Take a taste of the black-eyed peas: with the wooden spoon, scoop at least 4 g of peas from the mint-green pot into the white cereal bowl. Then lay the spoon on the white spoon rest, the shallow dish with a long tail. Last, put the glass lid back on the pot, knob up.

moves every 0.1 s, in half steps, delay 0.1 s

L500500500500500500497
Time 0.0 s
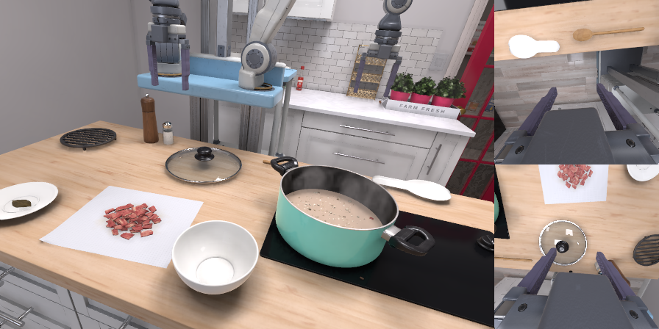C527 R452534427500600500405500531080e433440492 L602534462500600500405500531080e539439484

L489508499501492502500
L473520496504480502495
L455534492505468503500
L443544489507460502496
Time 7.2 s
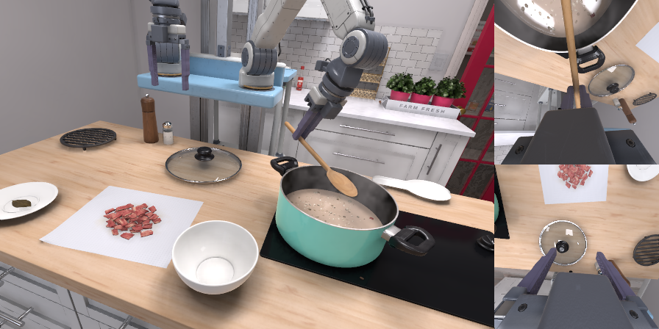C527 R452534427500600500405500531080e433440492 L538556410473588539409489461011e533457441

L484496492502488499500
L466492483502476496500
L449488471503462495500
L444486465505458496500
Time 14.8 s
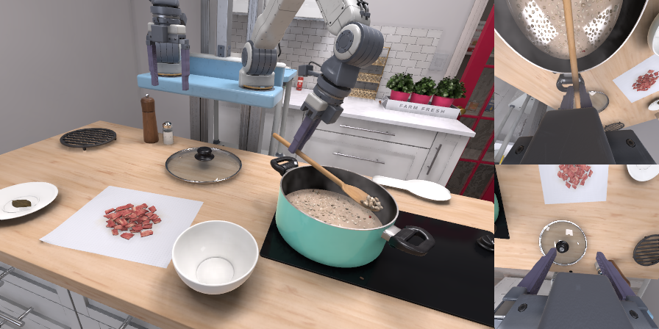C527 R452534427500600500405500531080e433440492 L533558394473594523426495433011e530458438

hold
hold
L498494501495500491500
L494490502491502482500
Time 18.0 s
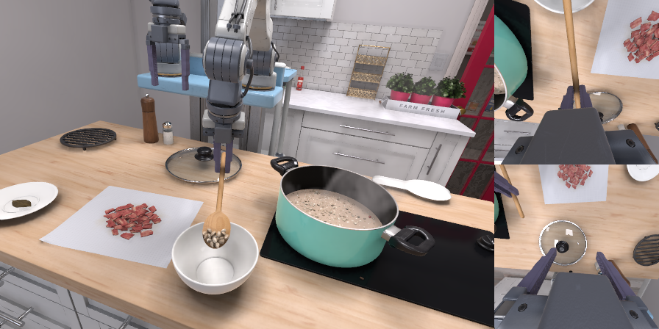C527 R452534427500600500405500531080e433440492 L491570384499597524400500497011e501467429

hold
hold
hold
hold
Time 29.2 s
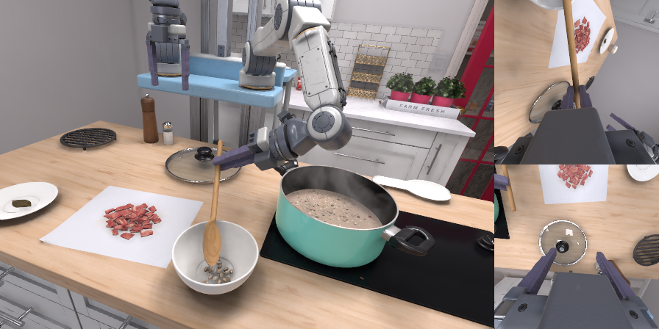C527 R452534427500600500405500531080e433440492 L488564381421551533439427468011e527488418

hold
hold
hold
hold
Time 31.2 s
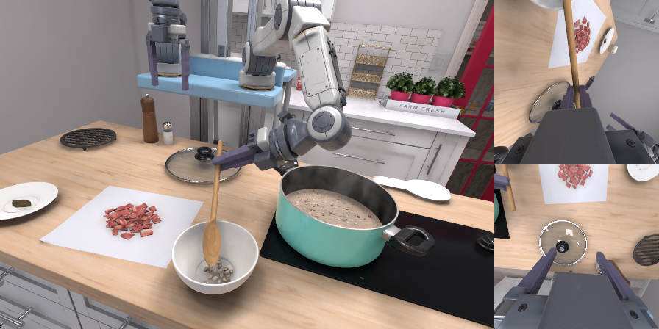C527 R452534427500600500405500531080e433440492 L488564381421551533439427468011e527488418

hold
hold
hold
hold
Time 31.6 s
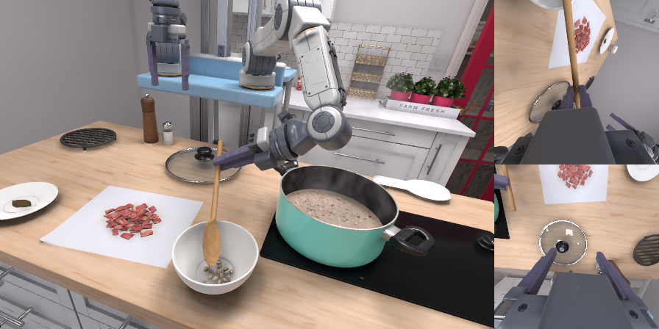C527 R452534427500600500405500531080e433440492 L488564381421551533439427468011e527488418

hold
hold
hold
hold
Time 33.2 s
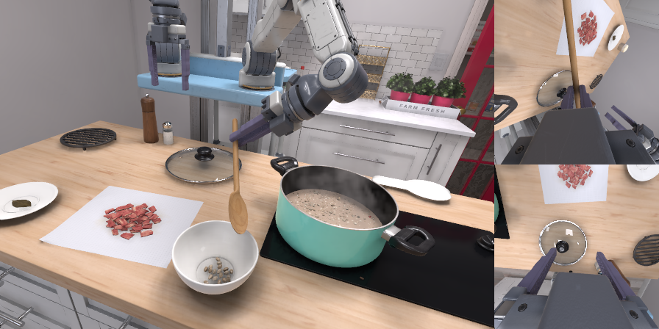C527 R452534427500600500405500531080e433440492 L499550387433566533426440470011e527472426

L604458560497508451500
L611484560496506450500
L615508562497506451500
L618530562497506451500
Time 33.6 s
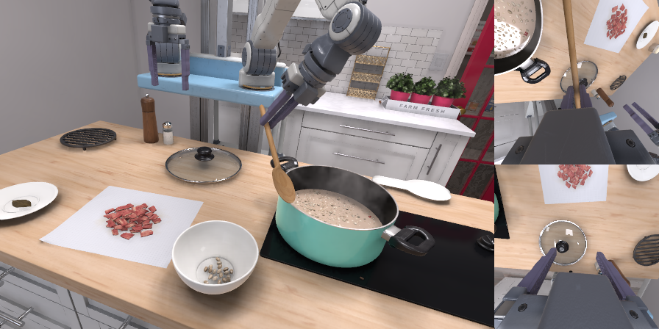C527 R452534427500600500405500531080e433440492 L517544397455583534411463474011e527458437

L618542562497506451500
L612548557497506454500
L601546550496506460500
L580538539498504468500
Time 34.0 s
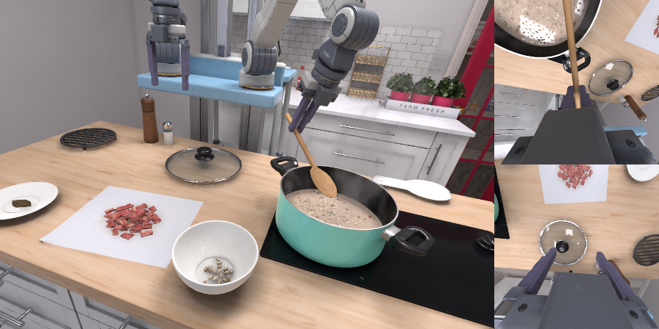C527 R452534428500600500405500531080e433440492 L536551407480592533403488477011e529453444

L555526528497504477500
L531514516499502486500
hold
hold
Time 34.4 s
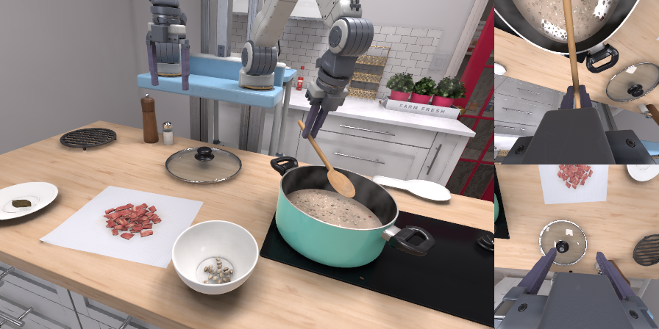C527 R452534427500600500405500531080e433440492 L545555412493594533402500479011e529451446

hold
hold
hold
hold
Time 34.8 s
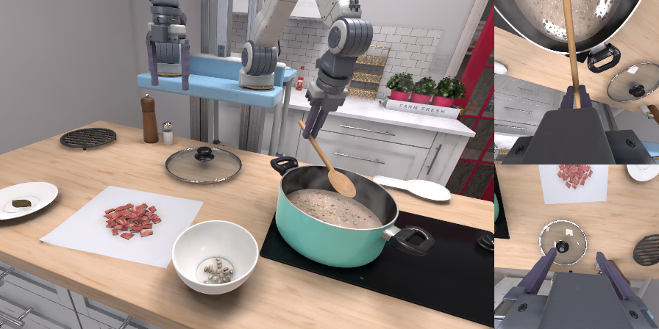C527 R452534427500600500405500531080e433440492 L545555412494594533402501479011e529451446

hold
hold
hold
hold
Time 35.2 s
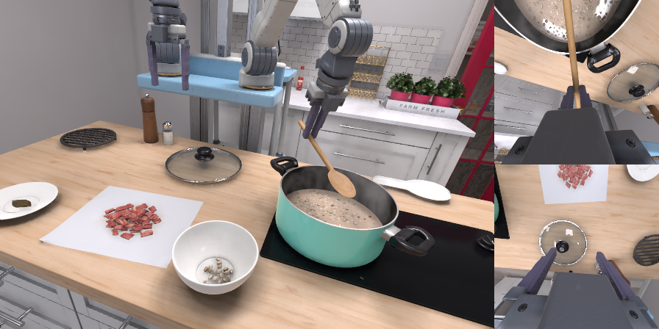C527 R452534427500600500405500531080e433440492 L545555412493594533402500479011e529451446

hold
hold
hold
hold
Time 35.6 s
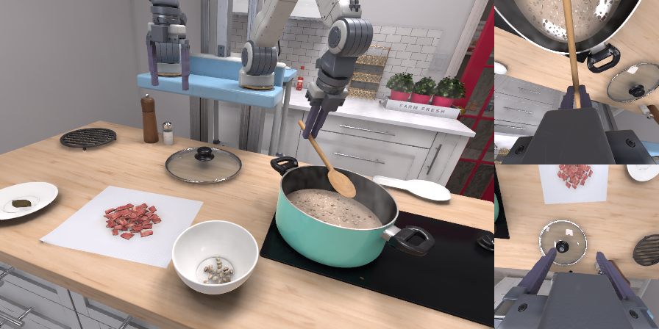C527 R452534427500600500405500531080e433440492 L545555412493594533402500479011e529451446

hold
hold
hold
hold
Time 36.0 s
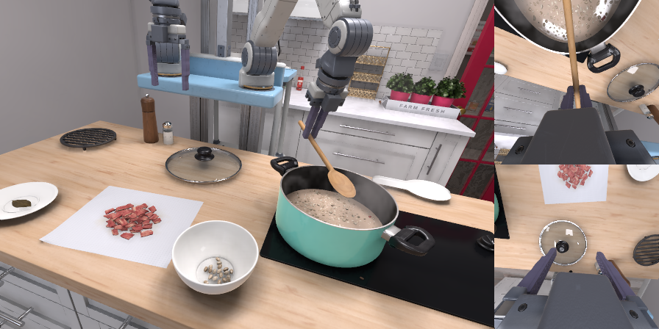C527 R452534427500600500405500531080e433440492 L545555412493594533402500479011e529451446

hold
hold
hold
hold
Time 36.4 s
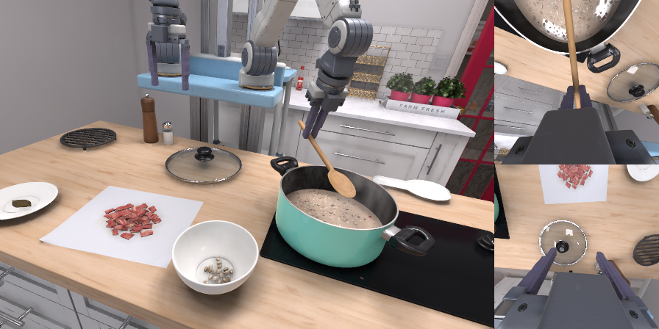C527 R452534427500600500405500531080e433440492 L545555412493594533402500479011e529451446

hold
hold
hold
hold
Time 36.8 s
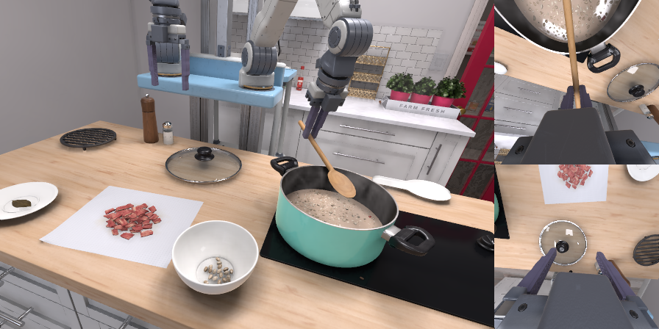C527 R452534427500600500405500531080e433440492 L545555412493594533402500479011e529451446

hold
hold
hold
hold
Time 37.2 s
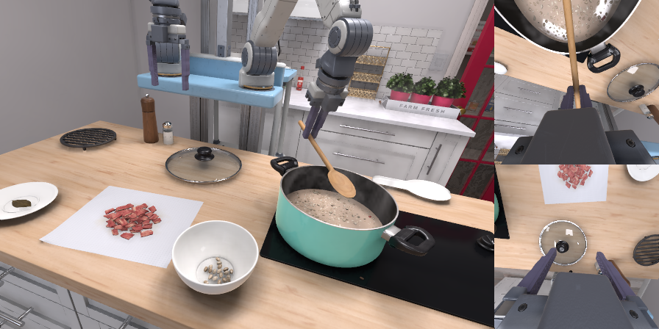C527 R452534427500600500405500531080e433440492 L545555412493594533402500479011e529451446

hold
hold
hold
hold
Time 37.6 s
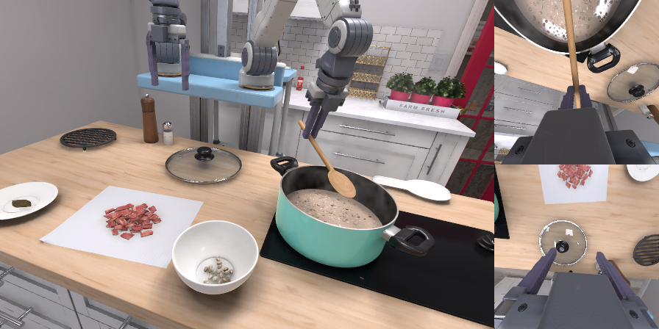C527 R452534427500600500405500531080e433440492 L545555412493594533402500479011e529451446

hold
hold
hold
hold
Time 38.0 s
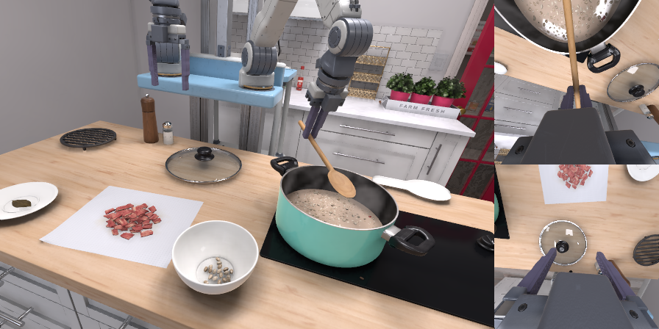C527 R452534427500600500405500531080e433440492 L545555412493594533402500479011e529451446

hold
hold
hold
hold
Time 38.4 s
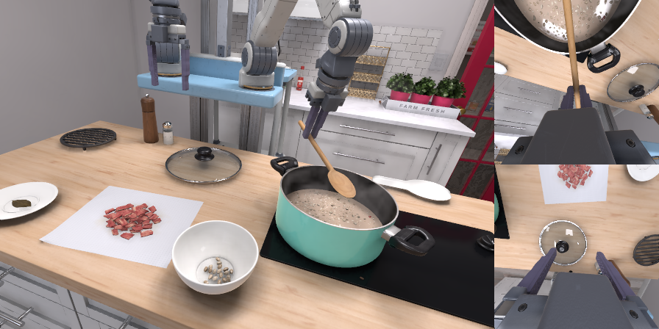C527 R452534427500600500405500531080e433440492 L545555412493594533402500479011e529451446

hold
hold
hold
hold
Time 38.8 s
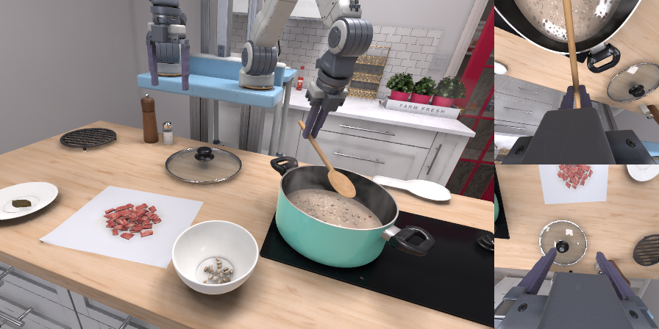C527 R452534427500600500405500531080e433440492 L545555412493594533402500479011e529451446

hold
L502498493513500500500
L503496485527502502500
L506500472538502503500
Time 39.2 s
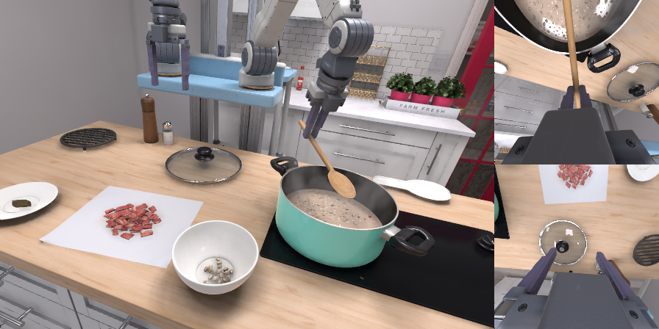C527 R452534428500600500405500531080e433440492 L545555412493593536402501479011e529452446

L505506465544504504500
L507522464538502503500
L507538464532502502500
L508546465522500503500
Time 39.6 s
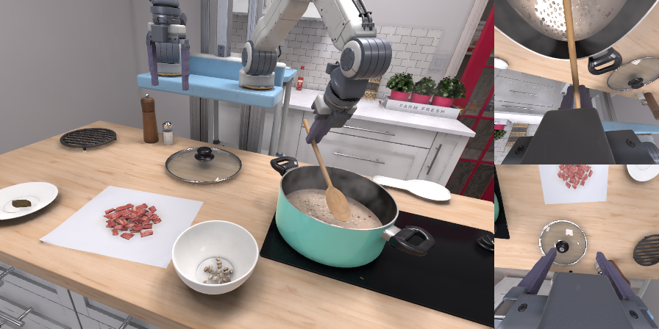C527 R452534427500600500405500531080e433440492 L546557406492582557402504481011e532465432

L508546465
L507542464503500500500
L507538464494500499500
L507534464489500499500
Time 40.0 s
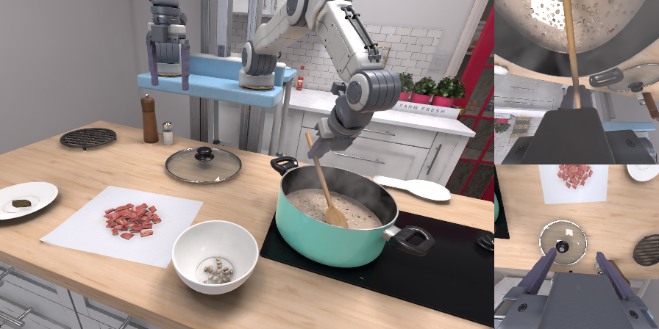C527 R452534428500600500405500531080e433440492 L548564400491577563402504482011e534480423

L507528467483500498500
L505516481479500496500
L501504494475500494500
L498494507472500494500
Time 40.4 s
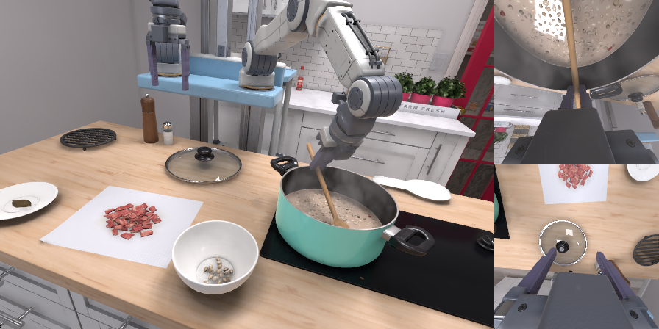C527 R452534427500600500405500531080e433440492 L549569395493583555402504481011e534483422

L497490512472500494500
L497490515469500494500
L497490515469500494500
L495490517467500493500
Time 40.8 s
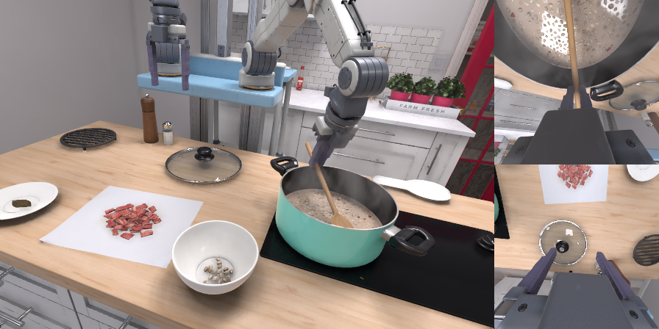C527 R452534427500600500405500531080e433440492 L548568397496591541402504481011e533471428

L497488518467500493500
L497474518472500494500
L497456518482500497500
L497448515490500497500
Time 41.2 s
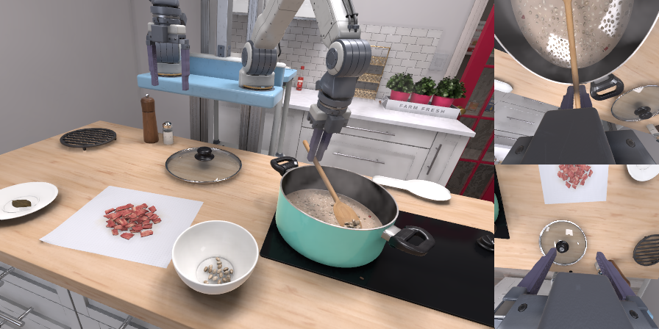C527 R452534427500600500405500531080e433440492 L548564400500597522402505480011e530456441

L497454512
L497470510
hold
hold
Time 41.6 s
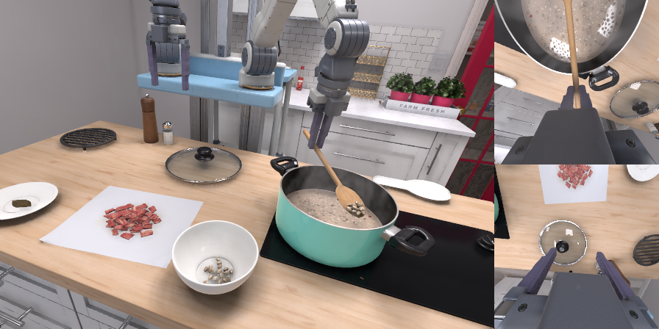C527 R452534427500600500405500531080e433440492 L547558402501598521402505480011e528452445

hold
hold
hold
L502500499
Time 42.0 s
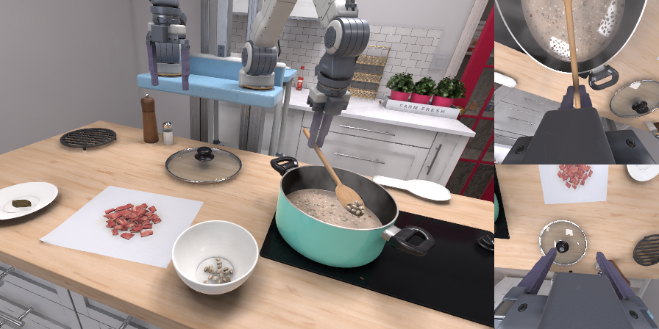C527 R452534427500600500405500531080e433440492 L547558402500598521402505480011e528452445

hold
hold
hold
hold
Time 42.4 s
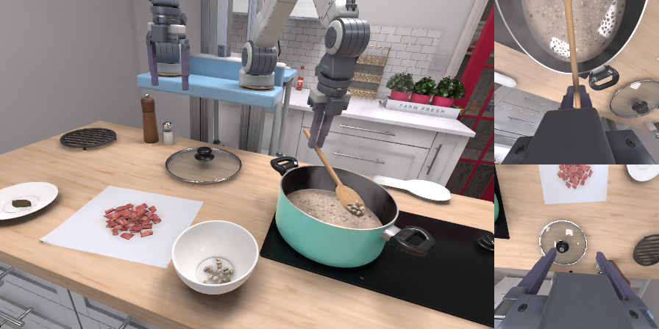C527 R452534427500600500405500531080e433440492 L547558402500598521402505480011e528452445

hold
hold
hold
hold
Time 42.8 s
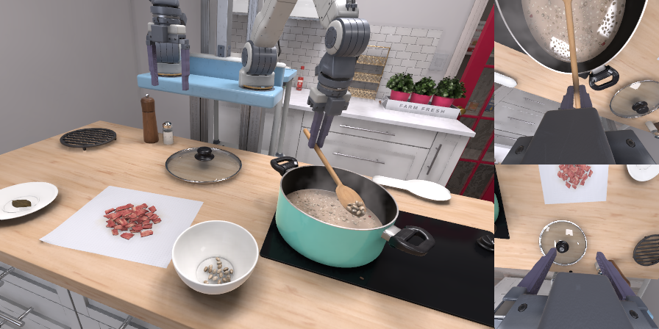C527 R452534427500600500405500531080e433440492 L547558402500598521402505480011e528452445

hold
hold
hold
hold
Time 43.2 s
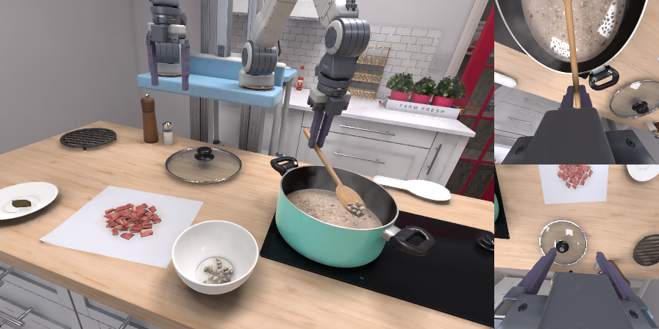C527 R452534427500600500405500531080e433440492 L547558402500598521402505480011e528452445

hold
hold
hold
hold
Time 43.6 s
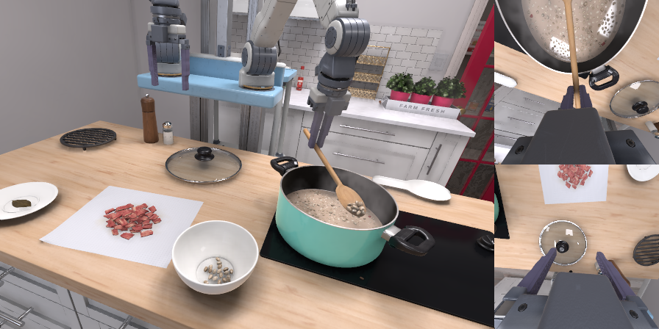C527 R452534427500600500405500531080e433440492 L547558402500598521402505480011e528452445

hold
hold
hold
hold
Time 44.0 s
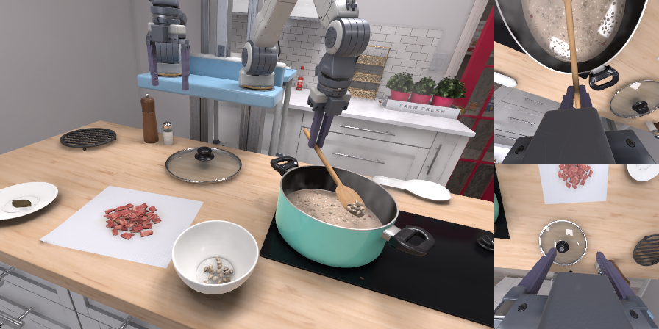C527 R452534427500600500405500531080e433440492 L547558402500598521402505480011e528452445

hold
hold
hold
hold
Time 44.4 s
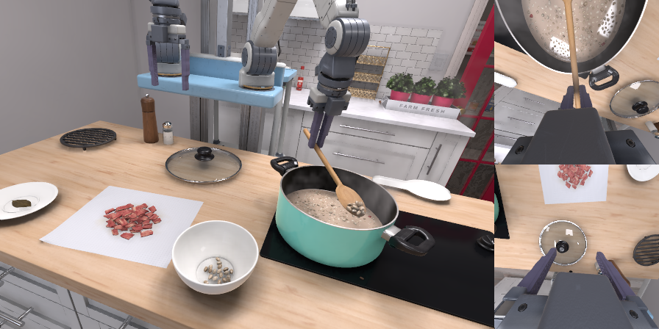C527 R452534427500600500405500531080e433440492 L547558402500598521402505480011e528452445

hold
hold
hold
hold
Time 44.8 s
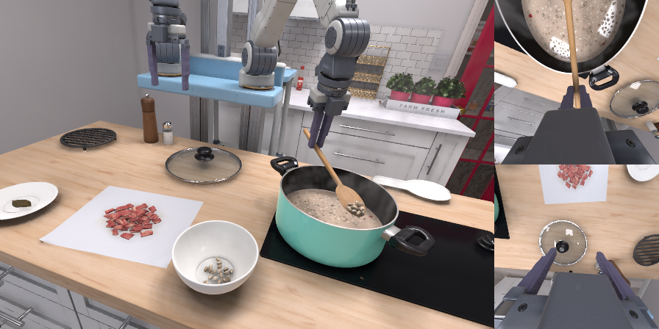C527 R452534427500600500405500531080e433440492 L547558402500598521402505480011e528452445

hold
hold
hold
hold
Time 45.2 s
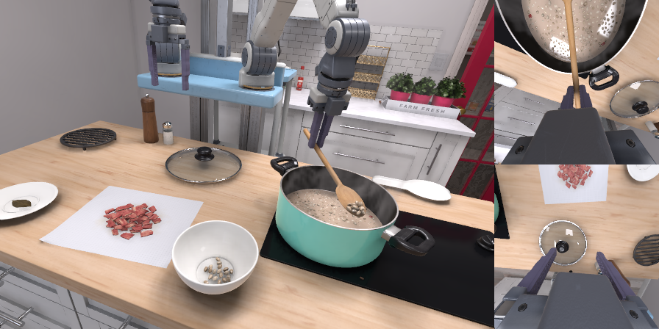C527 R452534427500600500405500531080e433440492 L547558402500598521402505480011e528452445

hold
hold
hold
hold
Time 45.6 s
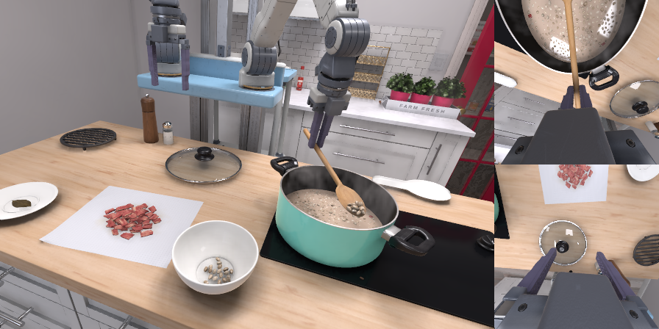C527 R452534427500600500405500531080e433440492 L547558402500598521402505480011e528452445

hold
hold
hold
hold
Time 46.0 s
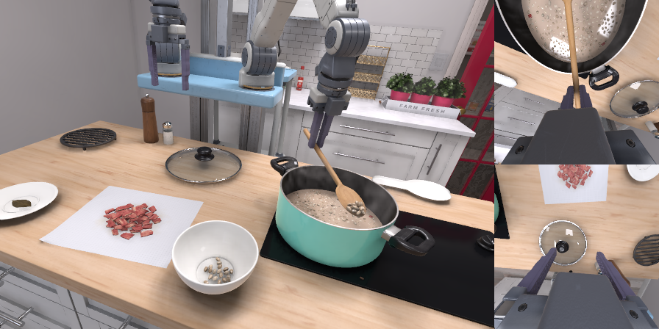C527 R452534427500600500405500531080e433440492 L547558402500598521402505480011e528452445

hold
hold
hold
hold
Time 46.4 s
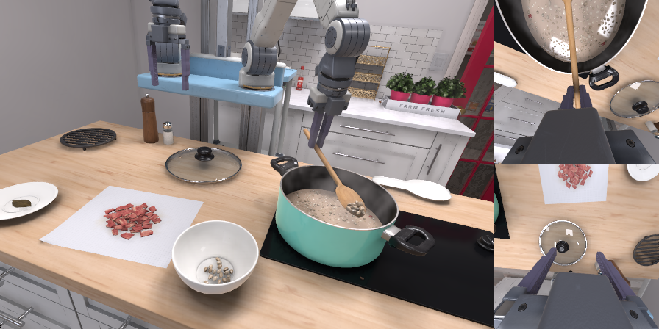C527 R452534427500600500405500531080e433440492 L547558402500598521402505480011e528452445

hold
hold
L500494503488500502500
L498492504477500503500
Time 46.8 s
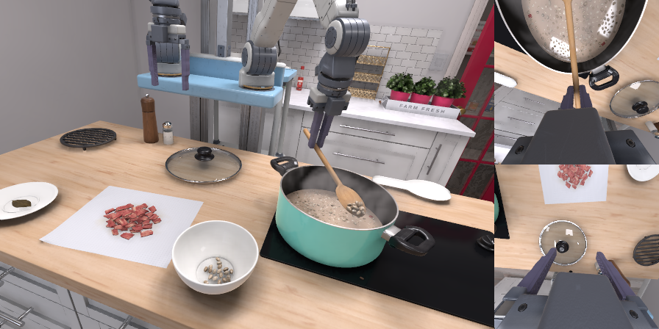C527 R452534427500600500405500531080e433440492 L547558402500598521402505480011e528452445

L487488503473500504500
L473490498475504504500
L452492487484508502500
L435494480491512502500
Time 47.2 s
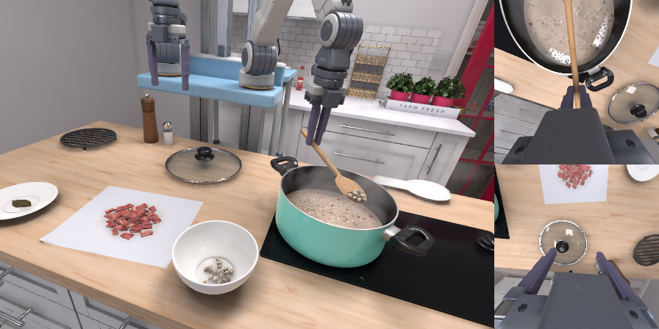C527 R452534427500600500405500531080e433440492 L545556402499600507402500480011e527447451

L426496475498514501500
L422498473501516502500
L421498471501516502500
L422502470501516502500
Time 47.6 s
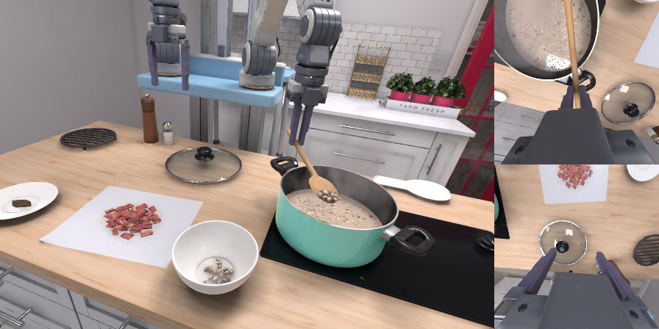C527 R452534427500600500405500531080e433440492 L533556398499600505401499489011e522446451

L422508470501516502500
L425514470501516502500
L425522470500516500500
L427528469500516500500
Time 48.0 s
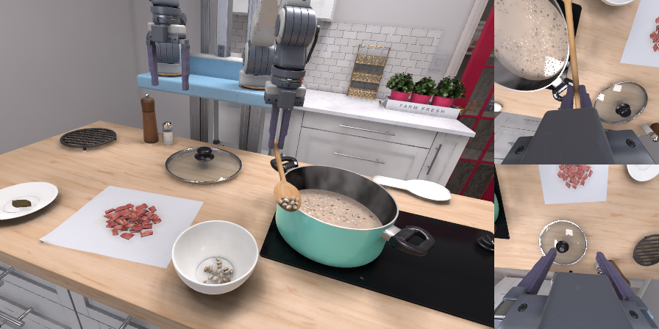C527 R452534427500600500405500531080e433440492 L520557393499600507400499498011e517448447

L429536469500516500500
L432542470501516502500
L436546471501514502500
L440544473500514500500
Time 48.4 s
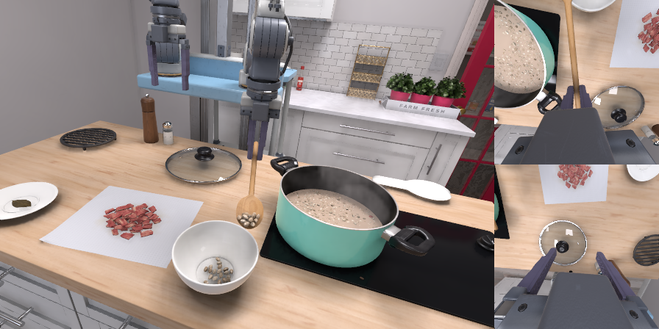C527 R452534427500600500405500531080e433440492 L508563387499600507400499507011e511453441

L453534479500510500500
L466524486500508500500
L483514491
hold
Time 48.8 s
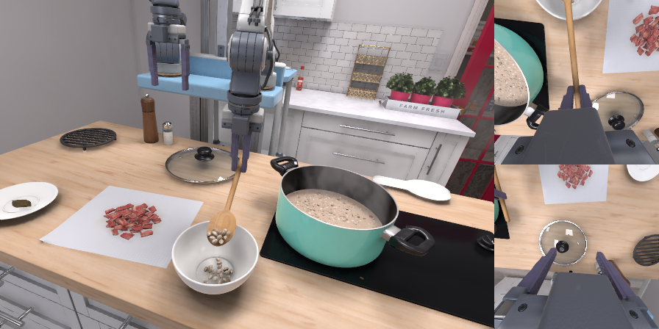C527 R452534427500600500405500531080e433440492 L500569384500600508401499513011e506458435

hold
hold
hold
hold
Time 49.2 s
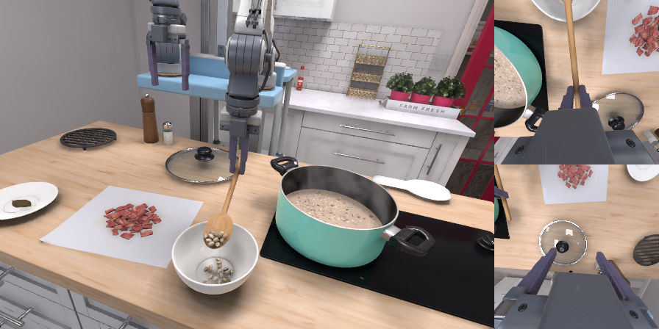C527 R452534427500600500405500531080e433440492 L500570383500600508401499514011e506459435

hold
hold
hold
hold
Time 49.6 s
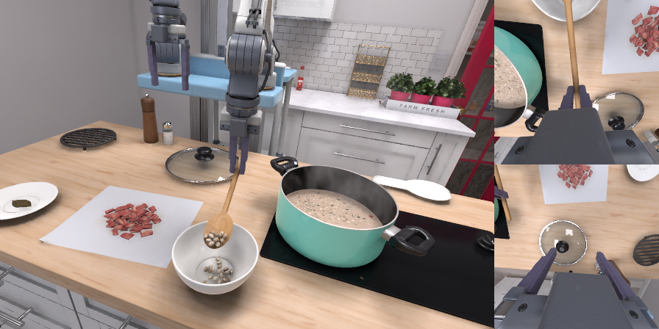C527 R452534427500600500405500531080e433440492 L500570383500600508401499514011e506459435

hold
hold
hold
hold
